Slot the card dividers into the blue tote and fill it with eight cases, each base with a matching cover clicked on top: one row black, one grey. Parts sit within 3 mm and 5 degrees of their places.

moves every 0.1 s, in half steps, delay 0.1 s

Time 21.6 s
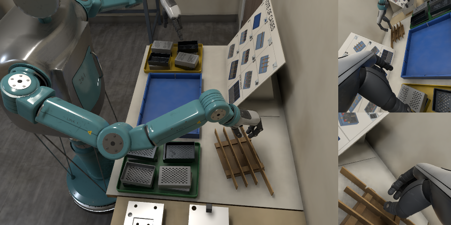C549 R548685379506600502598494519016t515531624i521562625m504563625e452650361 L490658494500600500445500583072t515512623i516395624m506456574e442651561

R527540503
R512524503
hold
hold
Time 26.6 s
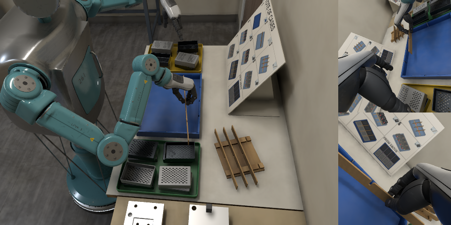C549 R496682424507600498600493497000t515538624i521552626m504553625e444669367 L490658494500600500445500583072t515512623i516395624m506456574e442650561

R451516579498512501500e534466544
R463524561498508501500e526470536
R476524539501506502500e517478520
R487518519e509486509
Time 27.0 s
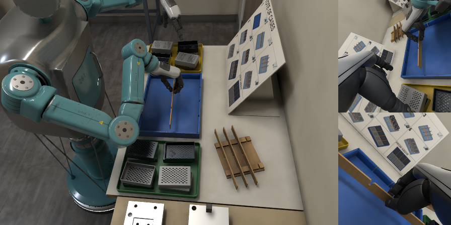C549 R486685439507600496599492490000t515538624i521552626m504553625e449663375 L490658494500600500445500583072t515512623i516395624m506456574e442651561

R493508507
R498502501500500500500
hold
hold
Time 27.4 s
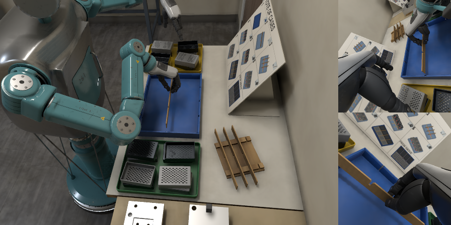C549 R485687441507600496599493489000t515538624i521552626m504553625e450663375 L490658494500600500445500583072t515512623i516395624m506456574e442651561

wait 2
R501500502e490520510
Re478542521
Re471550525
Re468548528
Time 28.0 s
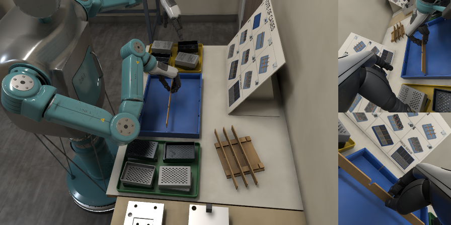C549 R485687441507600497599493489000t515538624i521552626m504553625e446670379 L490658494500600500445500583072t515512623i516395624m506456574e442651561

Re475536523
hold
hold
hold
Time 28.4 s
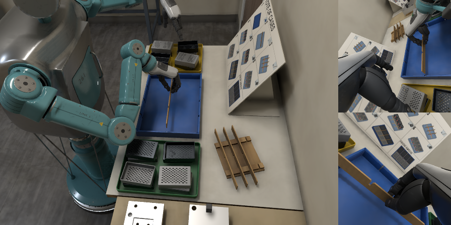C549 R485687441507600496599493489000t515538624i521552626m504553625e443674382 L490658494500600500445500583072t515512623i516395624m506456574e442651561

Rt501507498
Ri499496498
hold
hold
hold
